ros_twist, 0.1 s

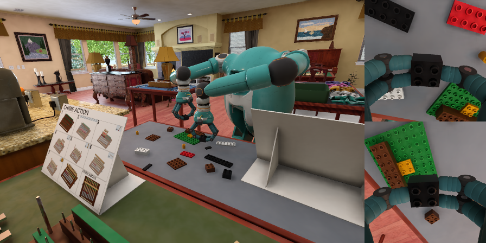R 451 -70 125, 0 0 -100, 100 -3 0, 26, tips 0 -23 129, 12 20 130, -12 20 130. L 452 97 62, -1 -1 -100, 61 -79 0, 26, tips 0 23 129, 12 -20 130, -12 -21 130. Base. Camera 938 722 436, -48 -81 -33, -85 52 -4

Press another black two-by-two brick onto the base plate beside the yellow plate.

right_twist: {linear: {x: 0.052, y: -0.128, z: 0.040}, angular: {x: 0.01, y: -0.01, z: -1.28}}
right_gripper: {position: 0.011}
right_thumb: {thumb_x: 0.000, thumb_y: 0.000, thumb_z: 0.000}
right_index: {index_x: 0.000, index_y: 0.000, index_z: 0.000}
right_middle: {middle_x: 0.000, middle_y: 0.000, middle_z: 0.000}
left_twist: {linear: {x: -0.109, y: -0.242, z: -0.012}, angular: {x: 0.02, y: 0.01, z: -0.77}}
left_gripper: {position: 0.011}
left_thumb: {thumb_x: 0.000, thumb_y: 0.000, thumb_z: 0.000}
left_index: {index_x: 0.000, index_y: 0.000, index_z: 0.000}
left_middle: {middle_x: 0.000, middle_y: 0.000, middle_z: 0.000}
cmd_vel: {linear: {x: 0.000, y: 0.000}, angular: {z: 0.00}}
